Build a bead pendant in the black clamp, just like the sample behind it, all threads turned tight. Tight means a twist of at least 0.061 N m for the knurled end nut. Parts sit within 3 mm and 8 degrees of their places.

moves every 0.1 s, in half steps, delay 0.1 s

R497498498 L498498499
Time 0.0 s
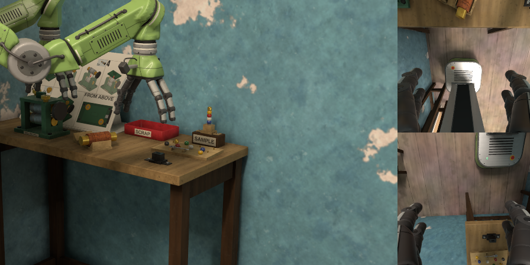C515 R468595655500600500417500555126t518426647i518574647m482574647r482426647e402560627 L395595716500600500583500445126t518574647i518426647m482426647r482574647e328555685

B502497498
B507490491
B514480482
R507504500 B521469474
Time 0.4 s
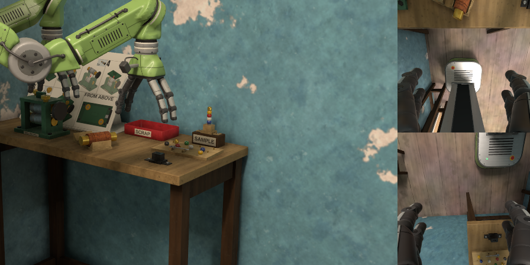C515 R470595653501600500418501557126t518426647i518574647m482574647r482426647e403560626 L398595715500600500583499444126t518574647i518426647m482426647r482574647e331555685

B527460467
B532453461
B535448456
B536446454
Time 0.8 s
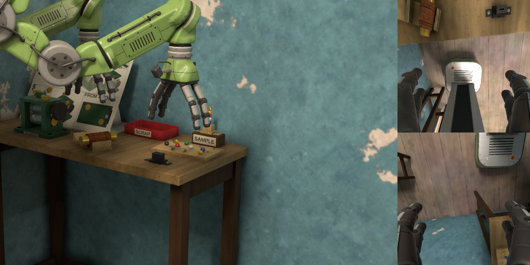C515 R490595642500600500423500564126t518426647i518574647m482574647r482426647e422561620 L424595710500600500577500437126t518574647i518426647m482426647r482574647e355555686

B535446454
B534448456
B532451459
B528457464
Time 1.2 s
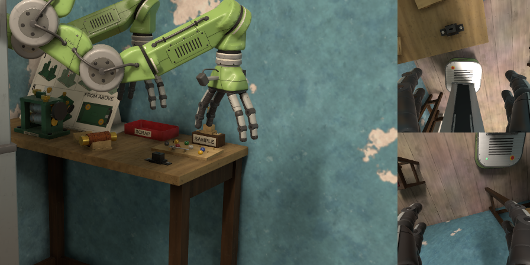C515 R521596619500600500433500574126t518426647i518574647m482574647r482426647e446560609 L466595695500600500567500426126t518574647i518426647m482426647r482574647e389555683

B523465470
B517475478
L489498503 B511485487
hold
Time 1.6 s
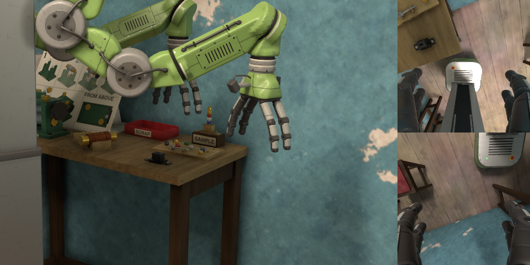C515 R536596603499600500440499580126t518426647i518574647m482574647r482426647e462560599 L488596684499600500561501420126t518574647i518426647m482426647r482574647e412555679

hold
hold
hold
hold
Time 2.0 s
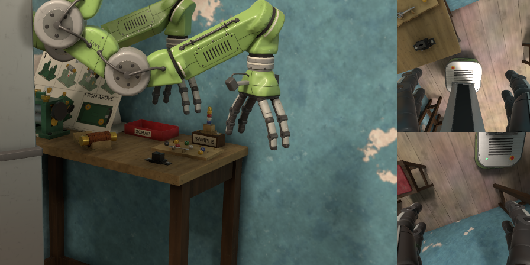C515 R534595604500600500440500580126t518426647i518574647m482574647r482426647e463560598 L486595685500600500560500420126t518574647i518426647m482426647r482574647e413555678

hold
hold
hold
hold
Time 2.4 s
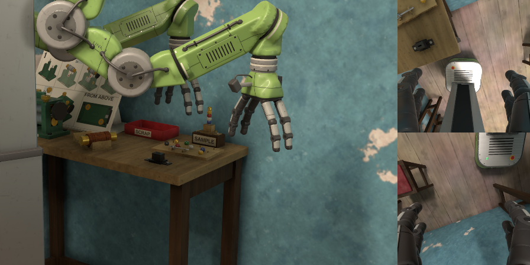C515 R536596603500600500440500580126t518426647i518574647m482574647r482426647e464560598 L488596684499600500560500420126t518574647i518426647m482426647r482574647e414555678

hold
R496504501e502506500 L496506501e502506500
R500520500e502522500 L500520500e502522500
R500538500e502538500 L500536500e502538500
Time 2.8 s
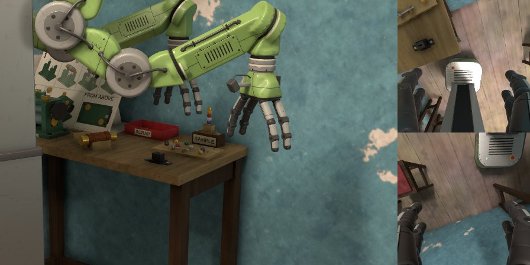C515 R535596604500600500440500580126t518426647i518574647m482574647r482426647e464561598 L487596685500600500560500420126t518574647i518426647m482426647r482574647e414555678

R500546500e500546500 L500546500e500546500
R498544500e500546500 L498546500e500546500
R496536499e500538500 L496538499e500540500
R496522499 L496522499e500524500
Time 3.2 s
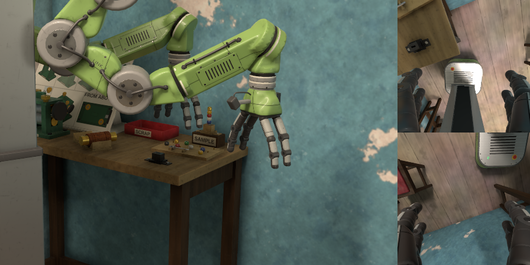C515 R536605604500600500440500580126t518426647i518574647m482574647r482426647e464570598 L488605685500600500560500420126t518574647i518426647m482426647r482574647e414564678

hold
hold
hold
hold
L495502511502490498500t500497500i500503500m500503500r500497500
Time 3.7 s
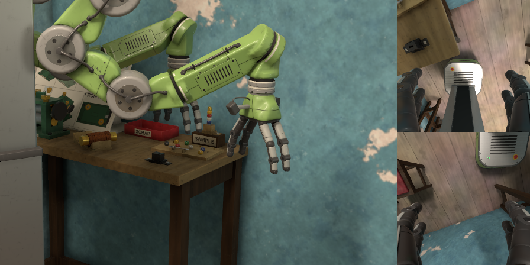C515 R536608604500600500440500580126t518426647i518574647m482574647r482426647e464573598 L488608685500600500560500420126t518574647i518426647m482426647r482574647e414567678

L494504525505480495500t500492500i500509500m500509500r500491500
L495510544510462490500t500488500i500512500m500512500r500488500
L495514562515446487500t500490500i500511500m500511500r500489500
L494518574521436486500t500492500i500511500m500511500r500489500
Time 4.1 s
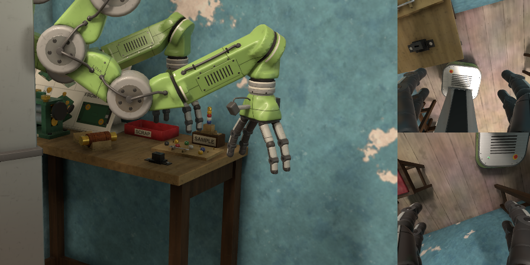C515 R536608604500600500440500580126t518426647i518574647m482574647r482426647e464573598 L488609690503600504572501430115t518566647i518435647m482435647r482565647e413570679

L495520581525428487500t500494500i500511500m500511500r500489500
L494520583527426489500t500495500i500511500m500511500r500489500
L495520581528426494500t500494500i500511500m500511500r500489500
L497520579529424498500t500493500i500511500m500511500r500489500
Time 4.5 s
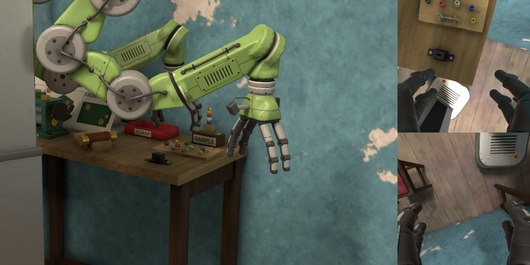C515 R536608604500600500440500580126t518426647i518574647m482574647r482426647e464573598 L487613705506598520595501468094t518557647i518447647m482447647r482553647e412577679

L500522578528424502500t500492500i500511500m500511500r500489500
L500522576530426504500t500491500i500512500m500512500r500488500
L502522576529426508500t500491500i500512500m500512500r500488500
L504522577526426514500t500491500i500512500m500512500r500488500
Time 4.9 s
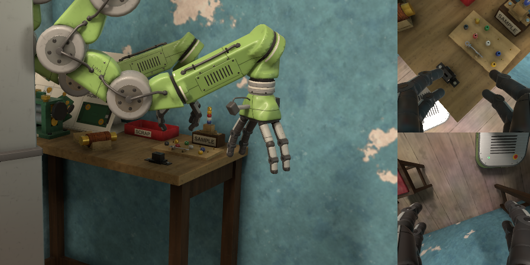C515 R536608604500600500440500580126t518426647i518574647m482574647r482426647e464573598 L486618725486590540595501530069t518546647i518462647m482462647r482538647e422578682

L506520577523426515500t500491500i500512500m500512500r500488500
L505520571521430517500t500488500i500506500m500506500r500494500
L505518562517440516500t500488500i500506500m500506500r500494500
L504510546512456511500t500487500
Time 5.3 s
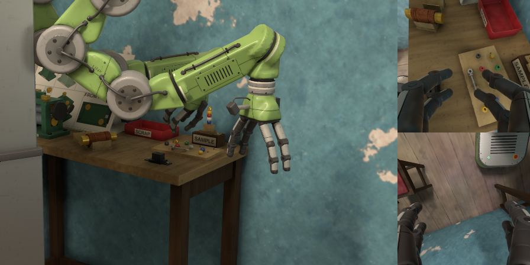C515 R536608604500600500440500580126t518426647i518574647m482574647r482426647e464573598 L487622739458581540571501571046t518536647i518474647m482474647r482526647e442572692

L502504527507472506500t500492498i500514496m500514496r500486496
L497502512t500498500i500501500m500501500r500499500
L496500501500498500500t500499500
hold
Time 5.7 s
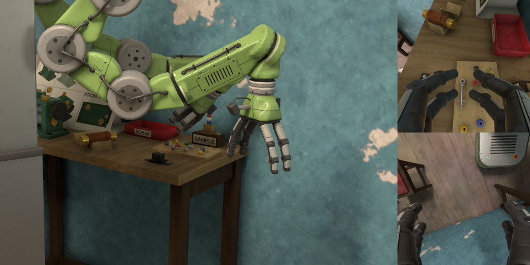C515 R536608604500600500440500580126t518426647i518574647m482574647r482426647e464573598 L488624748441574531547500588022t518522646i518484645m482484645r482516645e454566699

hold
Lt500499500
hold
L498502500t500495500i500506500m500506500r500494500
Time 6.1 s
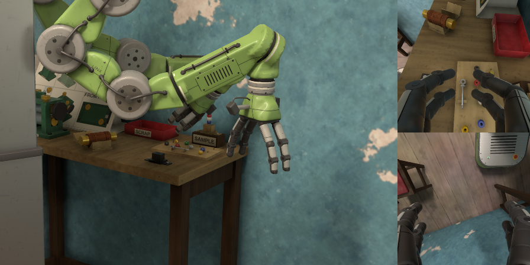C515 R536608603500600500440500580126t518426647i518574647m482574647r482426647e464573598 L487624747441574531547500588027t518522647i518479647m482479647r482521647e454566699

L498510500
L498522500t500495500
L497534497t500493498i500511496m500511496r500489496
L497542497t500499500i500501500m500501500r500499500
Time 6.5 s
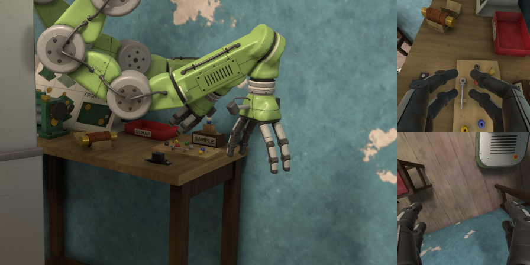C515 R536608604500600500440500580126t518426647i518574647m482574647r482426647e464573598 L488627747441574531547500588017t518517647i518484647m482484647r482516647e454567699

L498544498
L498538500
L498530500
L498518500
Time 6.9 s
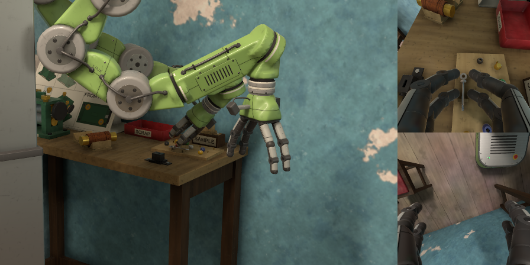C515 R536608604500600500440500580126t518426647i518574647m482574647r482426647e464573598 L488636747440574531547500588013t518515646i518486647m482486647r482514647e455570700

L498510500
L496504499
hold
L496500499
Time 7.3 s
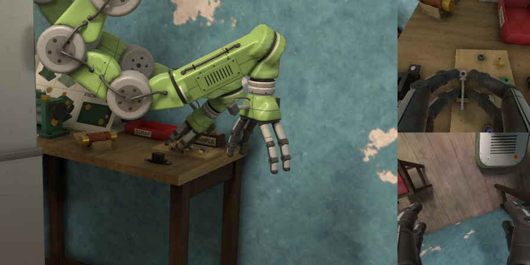C515 R536608604500600500440500580126t518426647i518574647m482574647r482426647e464573598 L488639747441574531547500588014t518515646i518485647m482485647r482515647e456570700

Lm500499500
hold
Lr500501500
hold
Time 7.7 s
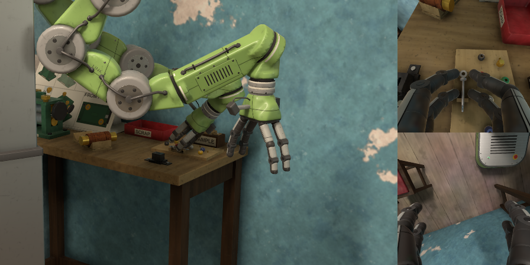C515 R536608604500600500440500580126t518426647i518574647m482574647r482426647e464573598 L488639747441574531547500588014t518515646i518485647m482485647r482515647e456571700

hold
Lm500499500r500501500
hold
hold
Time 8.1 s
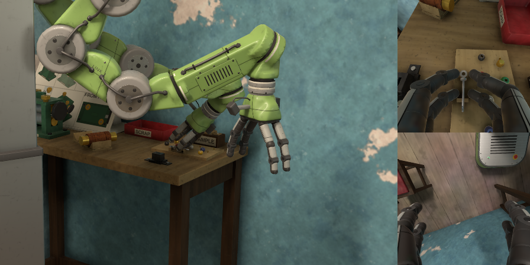C515 R536608604500600500440500580126t518426647i518574647m482574647r482426647e464573598 L488639747441574531547500588014t518515646i518485647m482485646r482515646e456571700

hold
hold
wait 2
Lm500498501
Lr500502501
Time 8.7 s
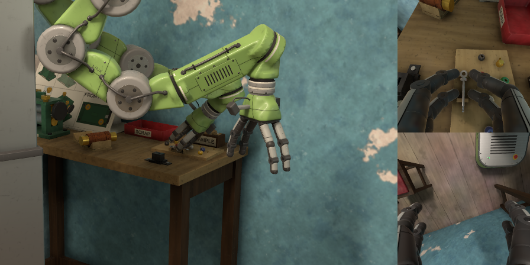C515 R536608604500600500440500580126t518426647i518574647m482574647r482426647e464573598 L488639747441574531547500588014t518515646i518485647m482485646r482515646e456571700

hold
hold
hold
hold
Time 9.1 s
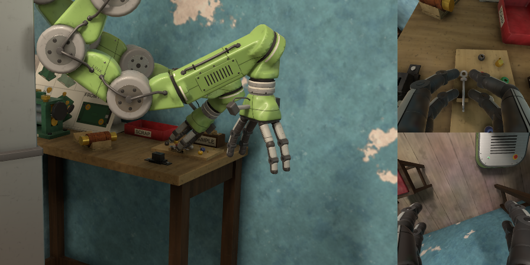C515 R536608604500600500440500580126t518426647i518574647m482574647r482426647e464573598 L488639747441574531547500588014t518515646i518485647m482485647r482515647e456571700

hold
hold
hold
hold
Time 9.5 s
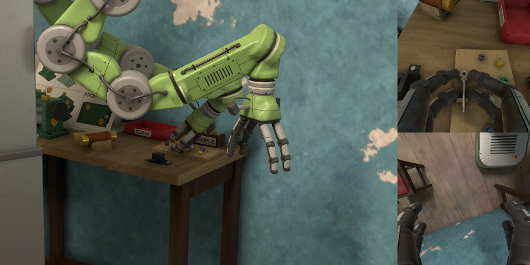C515 R536608604500600500440500580126t518426647i518574647m482574647r482426647e464573598 L488639747441574531547500588014t518515646i518485647m482484647r482516647e456571700

Lm500499500r500501500
hold
hold
hold
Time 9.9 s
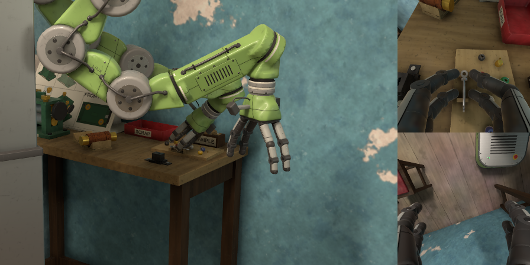C515 R536608604500600500440500580126t518426647i518574647m482574647r482426647e464573598 L488639747441574531547500588014t518515646i518485647m482484646r482516646e456571700

Lt500495500i500505500m500504500r500496500
hold
Lt500495500i500506500m500505500r500495500
Lt500495500i500506500m500505500r500495500
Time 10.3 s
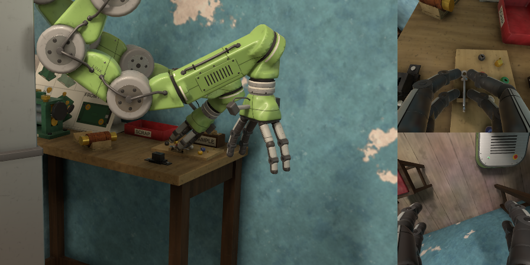C515 R536608604500600500440500580126t518426647i518574647m482574647r482426647e464573598 L488639747441574531547500588006t518511646i518489647m482487647r482513647e456571700

Lt500495500i500506500m500505500r500495500
Lt500495500m500505500r500495500
L498498500m500505500r500495500
L498496500t500498499i500505498m500503499r500497499
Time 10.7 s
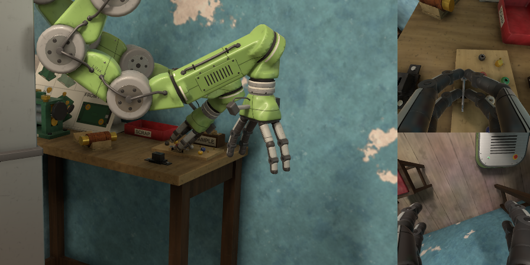C515 R536608603500600500440500580126t518426647i518574647m482574647r482426647e464573598 L488639747441574531547500588000t518507647i518493648m482491647r482509647e456571700

L498486502t500497498i500508496m500506497r500495497
L498472502
L496460499500498498500
L491456494497494493500
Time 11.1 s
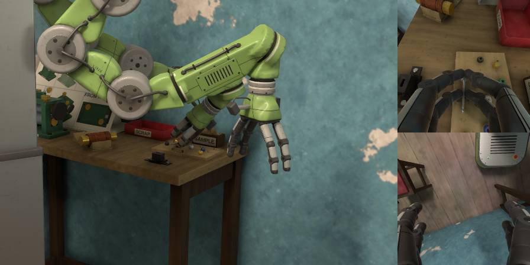C515 R536608604500600500440500580126t518426647i518574647m482574647r482426647e464573598 L488636747441574531547500588000t518507647i518494647m482492647r482508647e455570700

L488458491495486487500
L482468490493476478500m500504498
L478478487490468471500i500505497
L473488482487464464500t500497498
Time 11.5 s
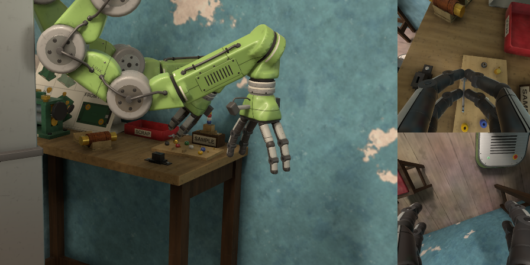C515 R536608603500600500440500580126t518426647i518574647m482574647r482426647e464573598 L486628745448583521535498594000t518507647i518495647m482492646r482508646e449570700

L474494478490462461500i500505498
L473496476492460459500
L473494474494460460500
L475496474499460459500
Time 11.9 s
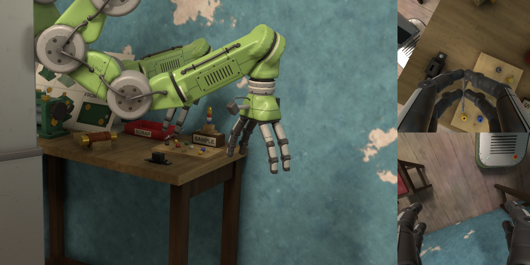C515 R536608604500600500440500580126t518426647i518574647m482574647r482426647e464573598 L481627740472596503507499600000t518507646i518494647m482492646r482508646e435577699

L477498473503460460500
L477498473505460460500
L479498473507462459500
L480498471511462459500t500498499
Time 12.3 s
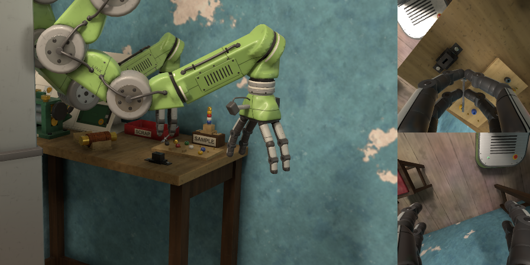C515 R536608604500600500440500580126t518426647i518574647m482574647r482426647e464573598 L477627734501600502478499597000t518507646i518494647m482492646r482508646e419590692

L482496470514460462500
L484496470518460463500i500504498
L484498470521460462500i500504498
L484498470522460464500
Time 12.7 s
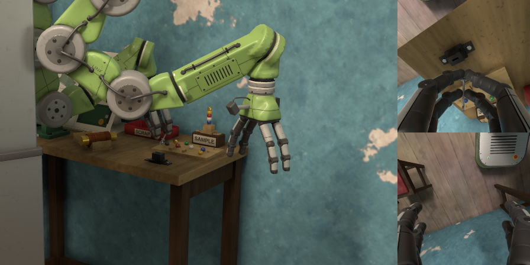C515 R536608604500600500440500580126t518426647i518574647m482574647r482426647e464573598 L474627728527595517451498587000t518507646i518495647m482492646r482508646e402599680

L486498470526460467500
L488500471528460467500
L489500473529462469500
L491498477528466473500
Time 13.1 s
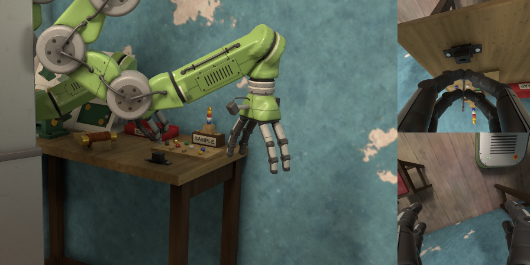C515 R536608604500600500440500580126t518426647i518574647m482574647r482426647e464573598 L472626722539581544427498569000t518507646i518495646m482492646r482508646e381599670

L494498482523472478500
L494500489516480485500
L497500493508488492500
hold
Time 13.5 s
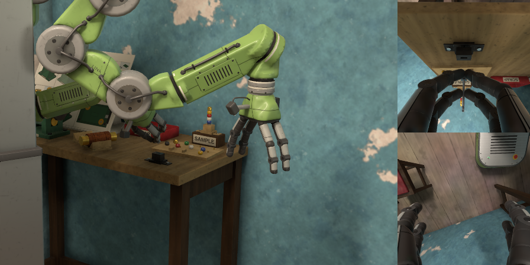C515 R536608604500600500440500580126t518426647i518574647m482574647r482426647e464573598 L471626719540568562416499554000t518507646i518495646m482492646r482508646e370597674

hold
hold
Lt500516500i500490499
Lt500515500
Li500489500
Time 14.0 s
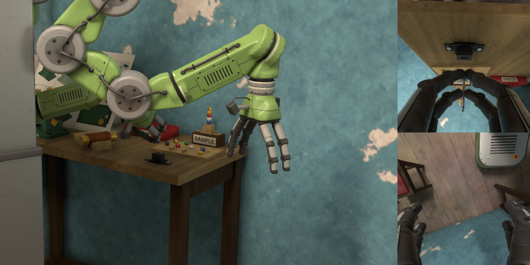C515 R536608604500600500440500580126t518426647i518574647m482574647r482426647e464573598 L471626719539567563415500553000t518508646i518494646m482492646r482508646e370597675

Li500489501
hold
hold
hold
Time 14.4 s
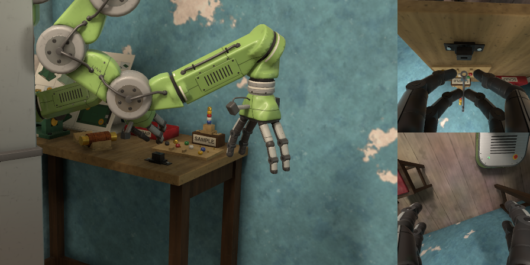C515 R536608604500600500440500580126t518426647i518574647m482574647r482426647e464573598 L471626719539567563415500553025t518522646i518481646m482492646r482508646e370597675

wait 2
L498502500
L500506500
L500512502498500500500
L500516502496500499500
